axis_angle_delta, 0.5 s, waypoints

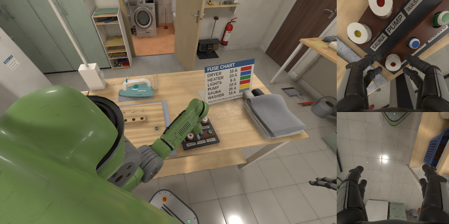R 468 -413 205, 0 1 -100, 58 81 1, 126, tips 18 -74 147, 18 74 147, -18 74 147, -18 -74 147. L 459 160 65, 0 0 -100, 7 -100 0, 49, tips 18 33 147, 18 -32 147, -18 -33 147, -18 33 147. Base. Head 37 53. Camera 93 44 771, 48 37 -80, 60 -80 0

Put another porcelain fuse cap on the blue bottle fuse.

right position: 0.0 0.0 0.0; ring: 0.0 0.0 0.0
left position: -0.8 6.0 3.9; rotation: 0.04 0.01 1.00 13.3; gripper: 4.9; thumb: 0.0 0.0 0.0; index: 0.0 -0.1 0.0; middle: 0.0 0.0 0.0; ring: 0.0 0.0 0.0
base: 0.0 0.0 0.0
head: -0.1 0.0
